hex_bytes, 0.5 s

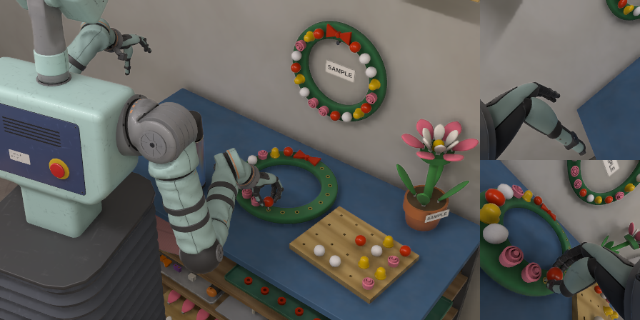R 77 1276 1409, 14 99 -3, 85 -11 51, 20, tips 13 22 104, 20 55 105, 5 54 105. L -293 1051 1757, 14 97 22, -53 26 -81, 81, tips 13 10 103, 18 -89 104, 3 -90 105. Base. Camera 2021, 0 63 78, 100 0 0

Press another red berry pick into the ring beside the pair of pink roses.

8037F6858800800800EF8800800800800800800800800800800800800800800800000800800800800800800800800800800800800
